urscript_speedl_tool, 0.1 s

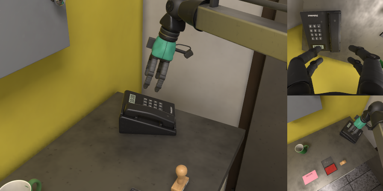R 36 468 903, -28 96 1, -5 0 -100, 70, tips 18 -43 146, 18 43 146, -18 43 146, -18 -43 146. Camera 669, 1 50 86, 100 -2 0

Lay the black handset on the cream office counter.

speedl(in_tool([0.018, 0.000, 0.064, 0.00, 0.00, 0.00]), a=5)
rq_move(113)
set_thumb([0.000, 0.000, 0.000])
set_index([0.000, 0.000, 0.000])
set_middle([0.000, 0.000, 0.000])
set_ring([0.000, 0.000, 0.000])
